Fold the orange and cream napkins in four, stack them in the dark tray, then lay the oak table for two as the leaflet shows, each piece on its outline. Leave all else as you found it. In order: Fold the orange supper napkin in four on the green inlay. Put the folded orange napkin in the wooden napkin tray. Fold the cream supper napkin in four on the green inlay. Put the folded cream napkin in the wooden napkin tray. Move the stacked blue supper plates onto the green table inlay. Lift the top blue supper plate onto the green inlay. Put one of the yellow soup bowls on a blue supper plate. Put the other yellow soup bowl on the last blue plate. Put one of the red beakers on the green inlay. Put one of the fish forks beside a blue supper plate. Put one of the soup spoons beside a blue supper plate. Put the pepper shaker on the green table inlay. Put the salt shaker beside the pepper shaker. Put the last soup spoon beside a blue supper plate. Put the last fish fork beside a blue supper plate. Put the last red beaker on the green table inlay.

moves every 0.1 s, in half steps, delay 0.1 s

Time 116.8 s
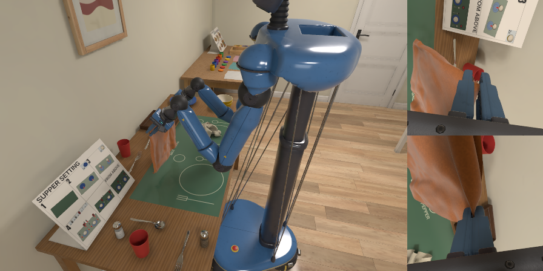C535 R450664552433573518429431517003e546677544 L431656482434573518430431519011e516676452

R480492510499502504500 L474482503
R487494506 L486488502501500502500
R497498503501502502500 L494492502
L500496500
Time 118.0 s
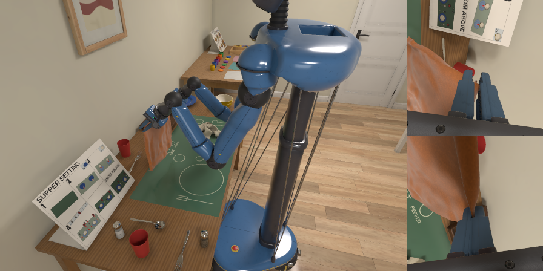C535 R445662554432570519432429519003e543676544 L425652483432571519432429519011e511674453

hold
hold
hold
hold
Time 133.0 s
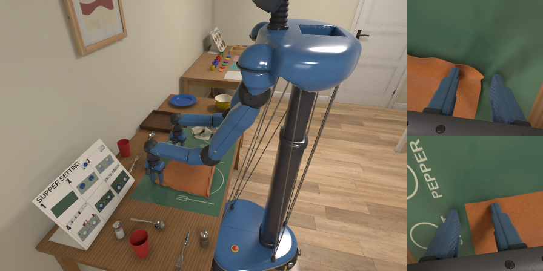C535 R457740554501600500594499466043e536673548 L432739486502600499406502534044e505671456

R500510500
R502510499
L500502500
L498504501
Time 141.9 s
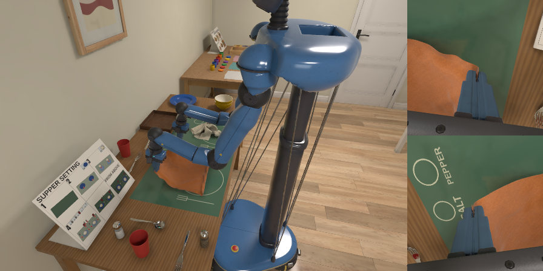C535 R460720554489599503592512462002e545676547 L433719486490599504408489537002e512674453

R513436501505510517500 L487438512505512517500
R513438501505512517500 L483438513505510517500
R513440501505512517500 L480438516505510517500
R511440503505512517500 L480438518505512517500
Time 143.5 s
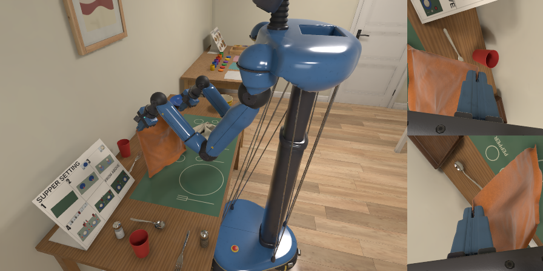C535 R464665557444579525553557438002e551678544 L414665506444579525446443562002e502668461

R500464506501508512500 L481466522499508513500
R499478504500504508500 L487478514500506508500
R500490500501502504500 L496490507
hold
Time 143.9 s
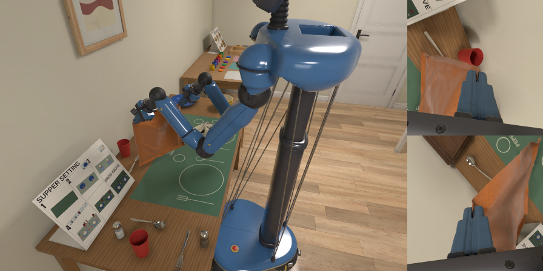C535 R464658558439574528545561435002e549677544 L410658510440575528455439565002e499666464

R500500500
hold
hold
hold
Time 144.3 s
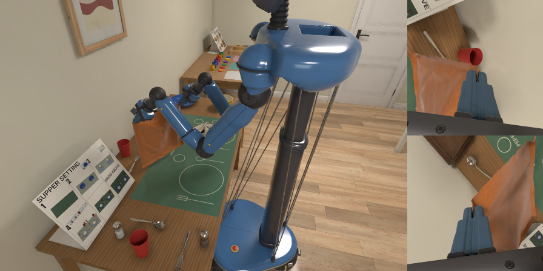C535 R464658558439574529545562436002e549677544 L410658510440575528455439565002e499666464

hold
hold
hold
hold
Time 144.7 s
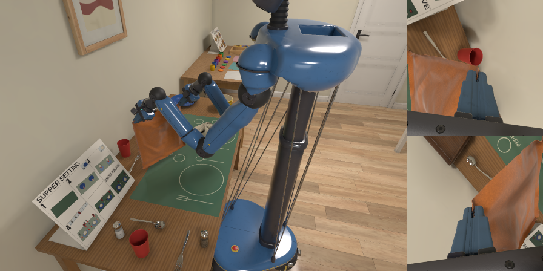C535 R464658558439574529545562436002e549677544 L410658510440575528454439565002e499666464

hold
hold
hold
hold
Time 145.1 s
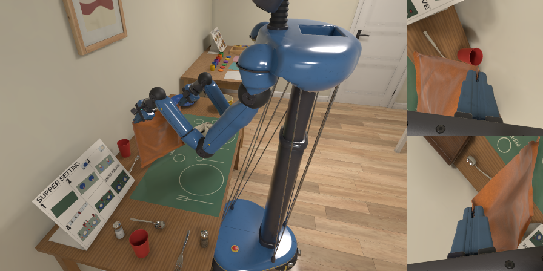C535 R464658558439574529545562436002e549677544 L410658510440575528454439565002e499666464

hold
hold
hold
R502506499 L500506500
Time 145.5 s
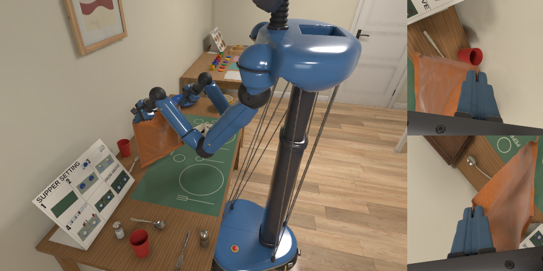C535 R464658558439574529545562436002e549677544 L410658510440575528454439565002e499666464

R502516499499500498500 L499516498499500498500
R502528499497500497500 L501530498499500496500
R502538499497500497500 L503540497499500496500
R503542497498500494500 L503542497499500496500
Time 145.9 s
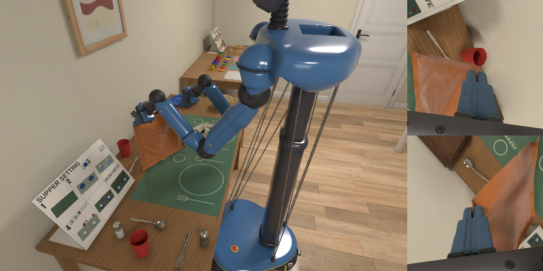C535 R464663558441576528546560435002e552678544 L410663510441576528453440565002e500667464

R505538495498500494500 L503538495499500496500
R507532494496500495500 L504534493496500495500
R508528492496500495500 L506528492496500495500
R511522489498500494500 L511522487498500494500
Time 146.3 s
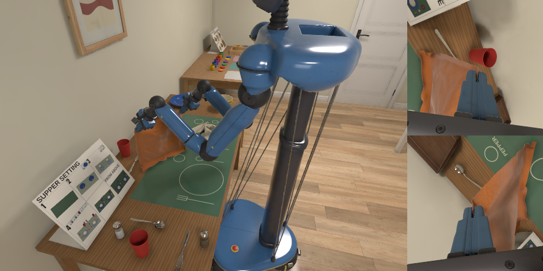C535 R465671557444579526549557434002e557679544 L411671509444579526451443566002e503669462

R517518481498500494500 L517516481
R526514472499502496500 L524514473501502496500
R530512467499502496500 L528512467498502494500
R532512466498500494500 L532512466498500494500
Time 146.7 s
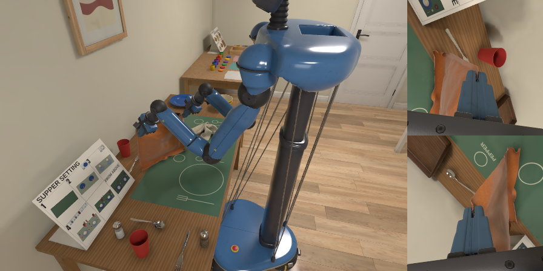C535 R469675553447581526550555433002e561679544 L414675505447580526450445566002e506671459

R530514467498500494500 L530512467498500494500
R527516470498500494500 L527518470498500494500
R524518473498500494500 L526520472498500494500
R522522473498500492500 L524520475498502494500
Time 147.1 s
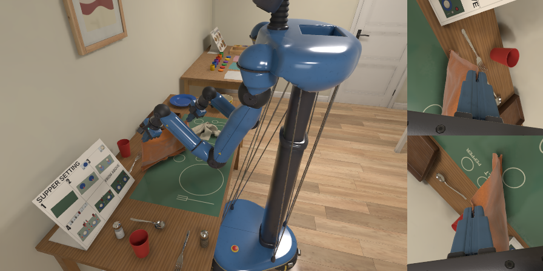C535 R476679545451583525553552432002e566680544 L422679497451583525447448567002e511673455

R524524475498500492500 L522522475498502492500
R524522475498500494500 L522524475498500492500
R522524475498500494500 L522524473498500494500
R522526475498500494500 L522524475498500494500
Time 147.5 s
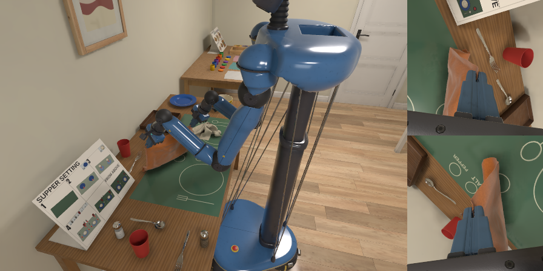C535 R481684539455586524555548432002e569680545 L427684491455586525445452568002e515675452

R522526475498500494500 L522526475498500494500
R522524475498500494500 L522526475498500494500
R522524475496500493500 L522526475498500494500
R522524475496500493500 L522524475496500493500
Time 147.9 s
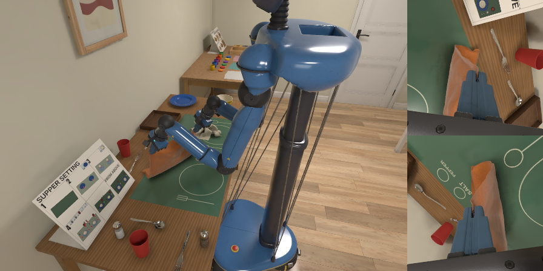C535 R486690534459588524557545431002e573680546 L432690485459588524443455569002e521677448

R522526475496500493500 L522524475496500493500
R522526475496500493500 L522526475496500493500
R522526475495500491500 L522526475496500493500
R522526475495500491500 L522524475496500493500
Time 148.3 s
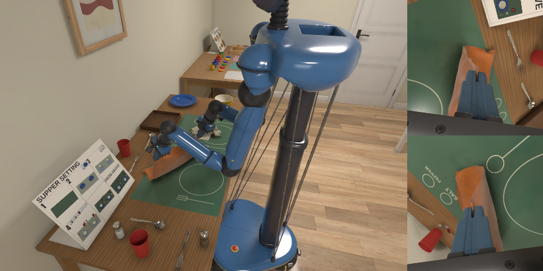C535 R491696528464591521559540430002e575679548 L437696480464591521441460570002e525678446

R522526475496500493500 L522526475495500491500
R522524475496500493500 L523526477497500490500
R523524477495500491500 L523526477498500492500
R523526477495502491500 L522526475496502493500
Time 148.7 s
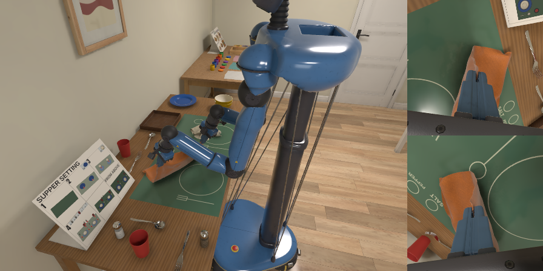C535 R496701523469593519561534429002e576679549 L442701474470593519438466571002e529679444

R522524475496500493500 L522524473496500493500
R522524473496500493500 L522524473496500493500
R524524473496500493500 L522522475494500493500
R524522475495500491500 L524522475493500491500
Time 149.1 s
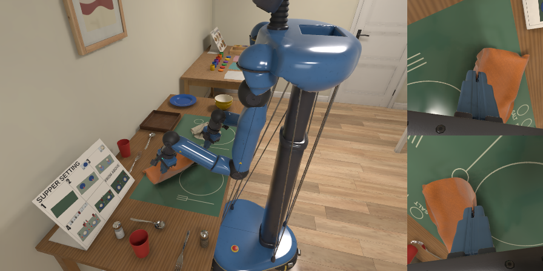C535 R501707517475596516563529428002e577679550 L447707469475595517437471572002e534679443

R522522475495500491500 L524524473495500491500
R522522473494500493500 L524524473496500493500
R524522473494500493500 L524522475496500493500
R524520475496500493500 L524520475496500493500
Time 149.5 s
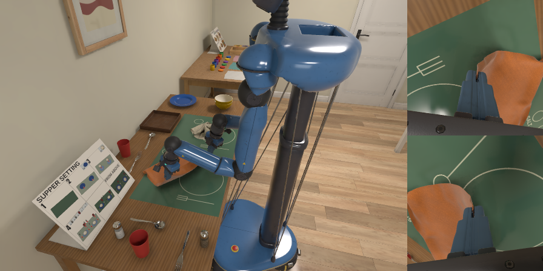C535 R506712511481597513564522427002e577679551 L452712463481597513436477573002e538680442

R523518477496500493500 L520518476496500493500
R516514481496500493500 L516514483496500495500
R509510489 L511510489497500497500
R505504495
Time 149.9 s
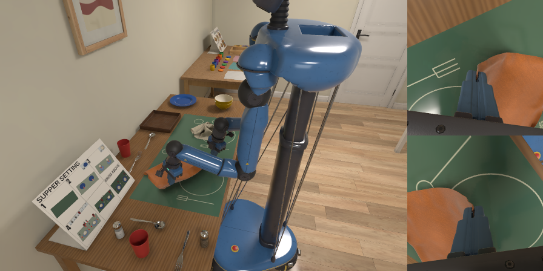C535 R510716507486598510565517426002e577679551 L456716458485598511435482574002e541680441

hold
hold
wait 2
R497496505 L497496503
R492494508498500499500 L492494508499500498500
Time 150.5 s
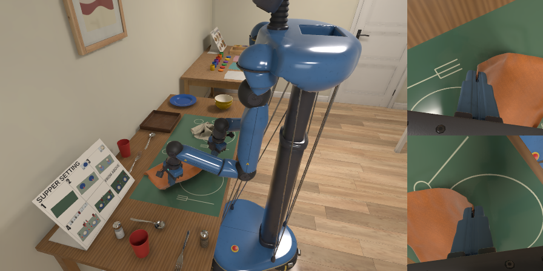C535 R511716506486598510565517426002e577679552 L456716458486598510435483574002e541680441

R485490514 L486490516
R479486522499500498500 L479486522498500499500
R476486525499500498500 L476484525498500499500
R474488526499500498500 L476488525499500496500
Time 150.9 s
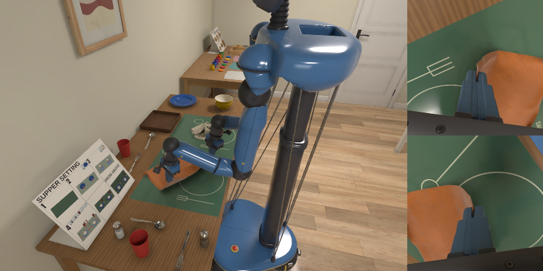C535 R507714510487599509565515426002e577679550 L453714462487599509434484574002e536679442

R474490526499500498500 L476490525
R476494525499500498500 L474494526499500498500
R476498525497500497500 L474498528497500497500
R474500528497500497500 L476500527497500497500
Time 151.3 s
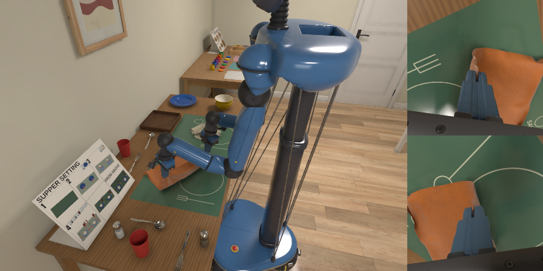C535 R501712516489599508566513426002e575679548 L447712468489599508434487574002e528679444

R474502528497500497500 L474502528497500497500
R474504528496500495500 L474504528496500495500
R474506526496500495500 L474506526496500495500
R474508526496500495500 L474506526496500495500
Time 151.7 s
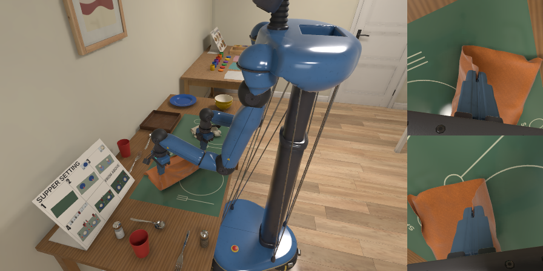C535 R495713522493600504566508426002e571680546 L441713474493600505434491574002e520677448

R476508525496500495500 L476508525496500495500
R476508525497500497500 L476508525496500495500
R476510525497500497500 L476510525497500497500
R478514525496500495500 L478512525495500497500
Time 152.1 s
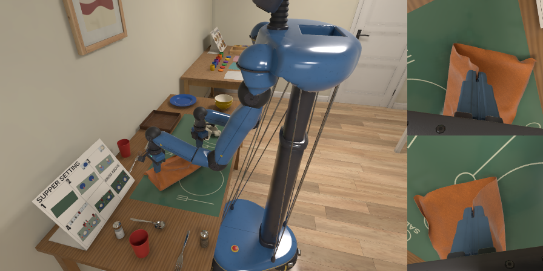C535 R490715528496600502567504426002e567680544 L435715480497600502433496574002e512674451

R479518522496500495500 L479516522495500495500
R477520523496500495500 L477520523496500495500
R477520523496500495500 L477522523496500495500
R479522522495500495500 L479522522495500495500
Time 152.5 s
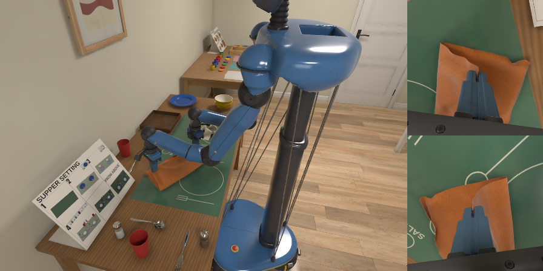C535 R485719533501600499567498426002e562679544 L430719485501600499433501575002e505671456

R481524522495500495500 L481522522495500497500
R481522520497500497500 L481522522497500497500
R483522519497500497500 L483524519497500497500
R484526519497500497500 L483524519497500497500
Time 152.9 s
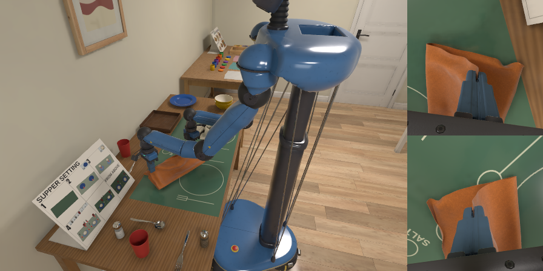C535 R480725538505600495567493426002e557679544 L426725490504600495433506574002e498666460

R484526517497500497500 L484526519497500497500
R486524516495500497500 L486524516497500497500
R489518513 L491518511498500499500
R494512508 L494510508
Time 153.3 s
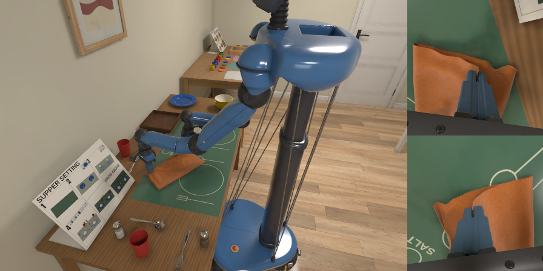C535 R477730542507599492567489426002e553678545 L423730494507599493434510574002e491661464

L497504503
R500500500
hold
hold
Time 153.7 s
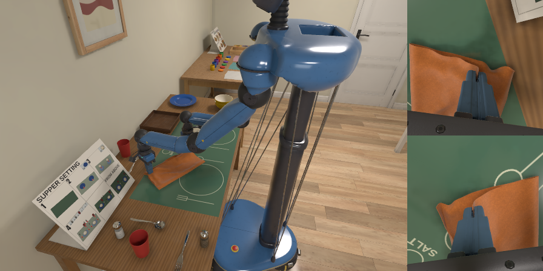C535 R476732542507599492567490426002e552678545 L422731494507600493434510574002e489660465

R499504502 L499504502498500499500
R497508505499500498500 L497508505
R494512508497500497500 L494512508498500499500
R492516510 L491516511498500499500
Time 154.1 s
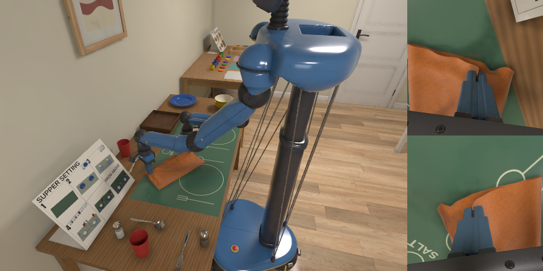C535 R476733543507599492566489426002e551678546 L422733495507599492434511574002e488659466

R491518511498502499500 L489518511497500497500
R490516509 L491516511
R492512508499500498500 L494512510
R495508505 L497508505500500500500
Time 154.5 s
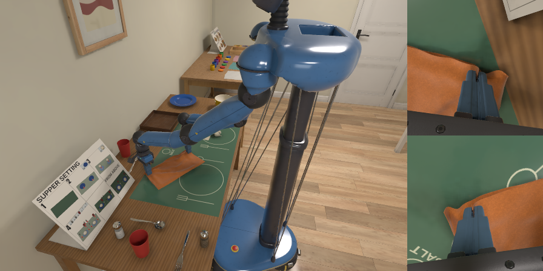C535 R474736545509599490566486426002e548677546 L419736497509599490434514574002e482652470

R499504502 L499502502
L500500500
hold
hold
R498498501498500501513 L498498501498500499513
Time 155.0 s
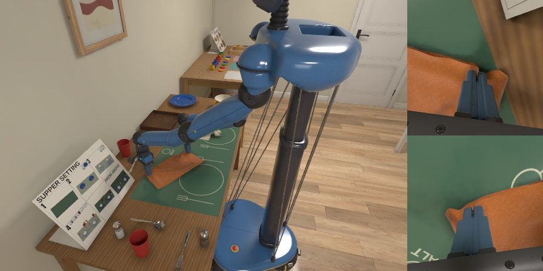C535 R473738546510599490566486426002e547677547 L419738498509599490434514574002e480649471

R497496503498500501534 L497496503498500499534
R495492505 L495492505
R493488506500500500540 L495490505500500500540
R495484505500500500535 L495484505502500499540
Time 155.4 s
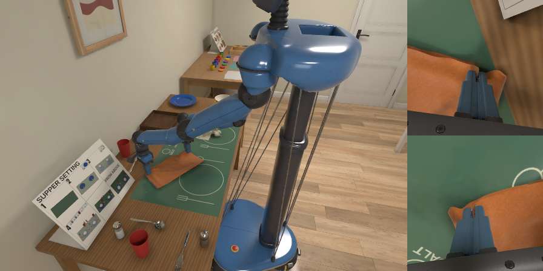C535 R472737547509599489566486426011e547677547 L418737498510599489434515574002e478647472

R497484503 L497482505502500501530
R499484502502500501500 L499484502
R500482500503500503500 L500484500502500501500
R500482500503500503500 L500484500503500503500
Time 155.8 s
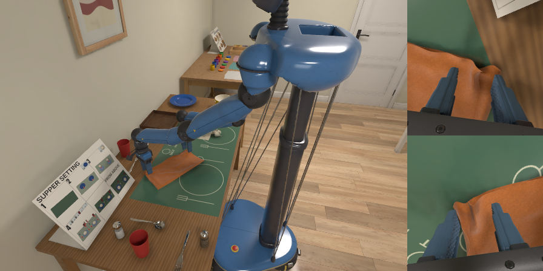C535 R471733548509599490566487426046e546677547 L417733500509599490434514574047e479648472

R500484500502500501503 L500482500503500503500
R502484499502500501500 L502482499
R502482499503500503500 L501484498502500501503
R501482498503500503500 L501484498503500503500
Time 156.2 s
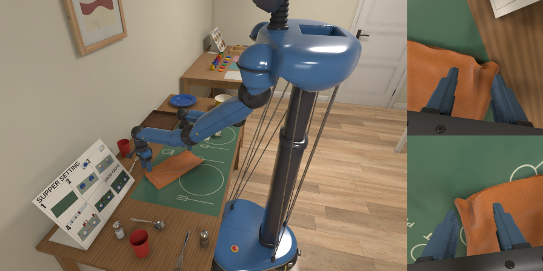C535 R471730548507599492566489426049e547677547 L417730500507599492434511574047e483653470

R503484497502500501500 L501482498503500503500
R503488497502500501500 L503488497
R501492498 L501492498
L502496499
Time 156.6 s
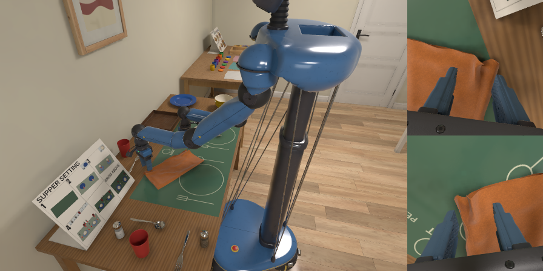C535 R472726547505600494566492426049e548677546 L418726499505600494434508574050e486656468

hold
hold
hold
R498498501500496500500 L508498498501496502500
R494496502501490502500 L515496496502490501500
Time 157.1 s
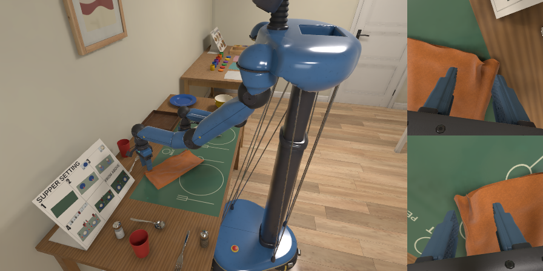C535 R472726547505600494566492426049e548677546 L418726499506600494434508574050e486656468

R488494503501480502500 L527496493502482501500
R484494502502472501500 L537494490501474504500
R482494501503470503500 L541494491501470504500
R481494499501470504500 L540496489501468502500
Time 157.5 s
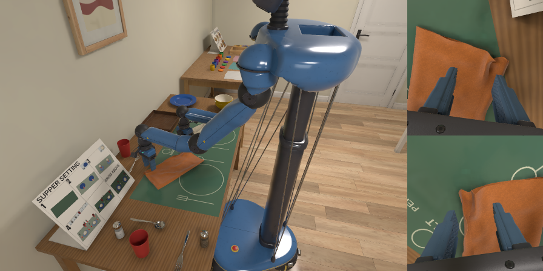C535 R470725548505600495574493433049e546677546 L422725498505600496426506567050e493662465

R481494497501468504500 L540496489501468502500
R479494498503468503500 L540496489503468503500
R479496498503468503500 L539498489503468503500
R480496495501468502500 L537498490501468502500
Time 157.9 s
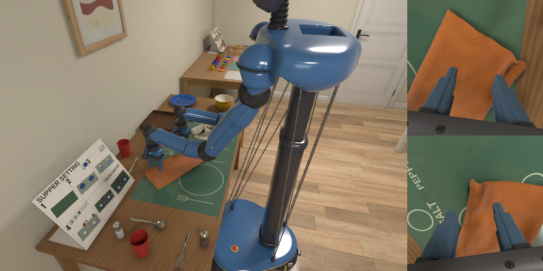C535 R466724547503600497588496453049e543676546 L431724495503600497412503547050e503669460

R479496493501468502500 L535498492501468502500
R479498493501468504500 L533498493501468502500
R478500494501468504500 L533500491502468501500
R477498492501468504500 L531500491502468501500
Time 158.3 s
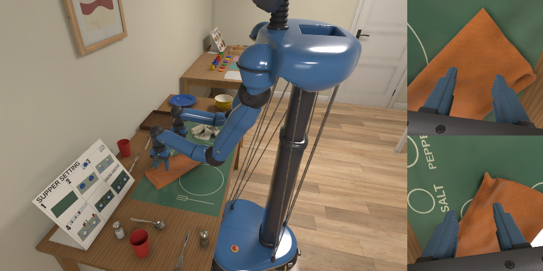C535 R461723546502600499597498477049e539674545 L440723493501600499403501523050e511673457

R478500489501468502500 L531500493501468502500
R478500489500468500500 L531500498500468500500
R477500486500468500500 L532502502499468498500
R479502483500468500500 L531504506500468500500
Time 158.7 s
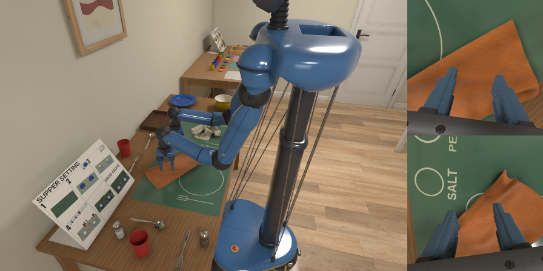C535 R455723544500600500600500505049e535673545 L447723492499600500400499495050e517676454

R478504481500468500500 L532504510500470500500
R478504479500468500500 L532504512500470500500
R475502476501468502500 L531504514500468500500
R474504474501468502500 L530506517500468500500
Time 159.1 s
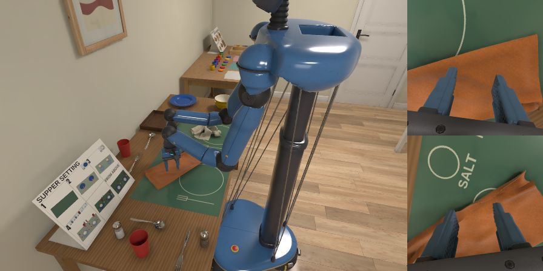C535 R450724540500600500595500530049e529670543 L454724494499600500404499471050e522677452

R474506474500470500500 L530506517500468500500
R476508473500470500500 L530506519500468500500
R476506472500468500500 L527508522502470499500
R476506473500470500500 L524508520502472499500
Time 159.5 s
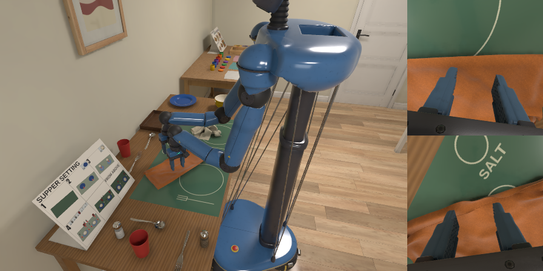C535 R444726534500600500585500552049e524667541 L461726498499600499415499448050e526678452

R484504480498480501500 L519506516499478498500
R490502486498488501500 L511502509499486498500
L506500507
R498500499501498502500
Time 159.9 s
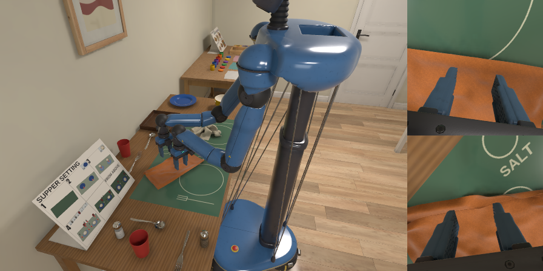C535 R440727529500600500575500566049e519664539 L465727501500600499425499434050e527678452

R500500500 L502500499500500500500
hold
L499500498
R500506500 L498506501
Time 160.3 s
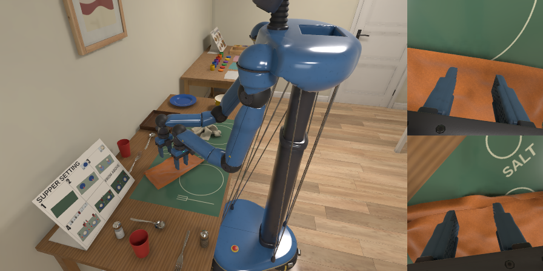C535 R440727529500600500574500567049e520664539 L466727502500600499425499434050e527678452

R500514500 L498514501
R502524499 L496524501
R502532499500500500497 L494532502502500499497
R501536498499500498497 L497536503
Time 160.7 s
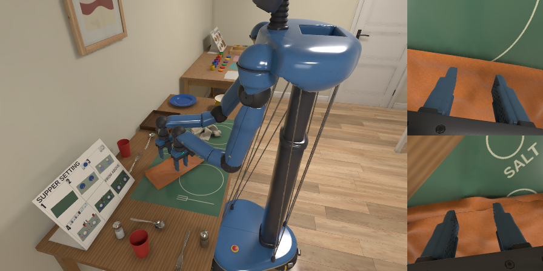C535 R440729529500600500574500567049e519664539 L465729502500600499425499434050e527678452

R501534498 L496534501
R502526499 L496526501
R502518499 L498518501501498502500
L501508502
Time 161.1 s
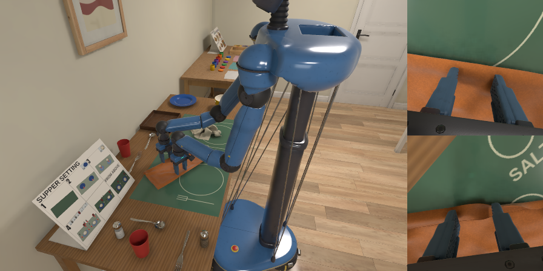C535 R440738528501600500574500567046e518663539 L464738502500600500425500434047e526678452

L502502499500500500500
hold
L500500500
R500500500
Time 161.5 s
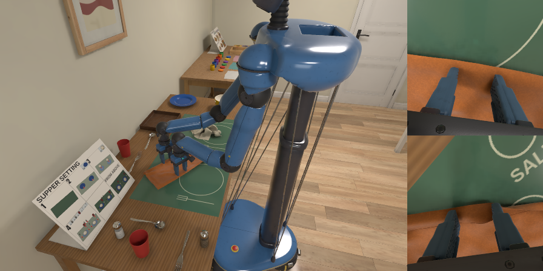C535 R441739528501600500574500567046e518663538 L464739502500600500426500433047e527678452

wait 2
R500502500
R500510500 L500506500
R500516500 L500510500
R500514500
